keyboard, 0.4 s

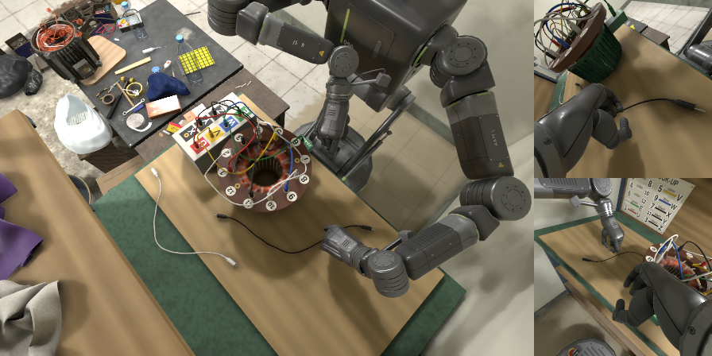R 190 678 363, 30 94 -16, -47 0 -88, 14, tips 18 26 107, 17 68 108, 6 43 74, -10 40 66, -22 39 60. L 178 789 109, 0 100 0, 66 0 -75, 4, tips 18 -33 105, 18 -60 107, 6 -43 74, -10 -40 66, -21 -39 59. Base. Camera 832, -2 93 37, 100 2 0

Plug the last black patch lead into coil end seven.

L> a8 f26 w22 e7 x4 thumb -1 0 1 index 0 -2 2 middle 1 0 1 ring -1 0 1 little 0 0 1
